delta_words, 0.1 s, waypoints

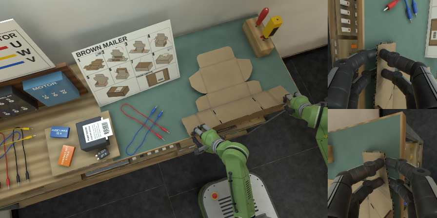R 569 1021 367, 8 84 54, 26 51 -82, 0, tips 18 -4 144, 18 9 146, -18 9 146, -18 -6 144. L 142 1028 224, -42 76 49, -25 -62 75, 0, tips 19 1 143, 18 -11 146, -18 -8 146, -18 5 142. Base. Camera 1092, 0 95 31, 100 0 0

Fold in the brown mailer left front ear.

R right 5 down 22 near 15 tipaway 13 tipleft 4t500524484i500460472m500461470r500536473 L right 2 down 30 near 12 tipaway 12 tipleft 4t500475483i500541471m500540470r500466477 B500500500
